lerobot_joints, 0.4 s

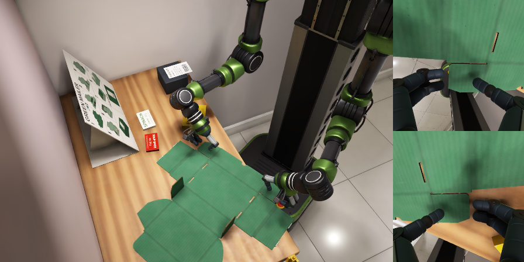R joints 9 -4 99 51 -101 88, 429 -164 10, -1 19 -98, 1 -98 -19, 46, tips 0 -32 129, 12 31 131, -12 31 131. L joints 11 -5 100 51 -101 88, 427 175 10, 0 -19 -98, 1 -98 19, 46, tips 0 32 129, 12 -31 131, -12 -31 131. Torso joints 658. Base. Camera 1060 364 1158, -46 -41 -79, -66 75 -1
{"right_j1.pos": 9.0, "right_j2.pos": -4.3, "right_j3.pos": 99.4, "right_j4.pos": 51.3, "right_j5.pos": -100.6, "right_j6.pos": 88.2, "right_grip.pos": 37, "right_thumb_x.pos": 0.0, "right_thumb_y.pos": -32.4, "right_thumb_z.pos": 129.4, "right_index_x.pos": 11.5, "right_index_y.pos": 31.3, "right_index_z.pos": 130.6, "right_middle_x.pos": -11.5, "right_middle_y.pos": 31.0, "right_middle_z.pos": 130.9, "left_j1.pos": 10.9, "left_j2.pos": -4.6, "left_j3.pos": 99.6, "left_j4.pos": 51.3, "left_j5.pos": -101.4, "left_j6.pos": 87.6, "left_grip.pos": 37, "left_thumb_x.pos": 0.0, "left_thumb_y.pos": 32.5, "left_thumb_z.pos": 129.4, "left_index_x.pos": 11.5, "left_index_y.pos": -31.3, "left_index_z.pos": 130.6, "left_middle_x.pos": -11.5, "left_middle_y.pos": -30.9, "left_middle_z.pos": 130.6, "t1.pos": 658.2, "forward.pos": 0.0, "left.pos": 0.0, "turn_left.pos": 0.0}

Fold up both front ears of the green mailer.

{"right_j1.pos": 6.9, "right_j2.pos": -4.6, "right_j3.pos": 99.2, "right_j4.pos": 51.2, "right_j5.pos": -98.6, "right_j6.pos": 89.0, "right_grip.pos": 37, "right_thumb_x.pos": 0.0, "right_thumb_y.pos": -32.4, "right_thumb_z.pos": 129.4, "right_index_x.pos": 11.5, "right_index_y.pos": 31.0, "right_index_z.pos": 130.6, "right_middle_x.pos": -11.5, "right_middle_y.pos": 32.1, "right_middle_z.pos": 131.3, "left_j1.pos": 8.8, "left_j2.pos": -5.0, "left_j3.pos": 99.4, "left_j4.pos": 51.3, "left_j5.pos": -99.2, "left_j6.pos": 88.6, "left_grip.pos": 37, "left_thumb_x.pos": 0.0, "left_thumb_y.pos": 32.5, "left_thumb_z.pos": 129.4, "left_index_x.pos": 11.5, "left_index_y.pos": -31.9, "left_index_z.pos": 130.5, "left_middle_x.pos": -11.5, "left_middle_y.pos": -30.9, "left_middle_z.pos": 130.3, "t1.pos": 658.2, "forward.pos": -0.1, "left.pos": 0.0, "turn_left.pos": 0.0}
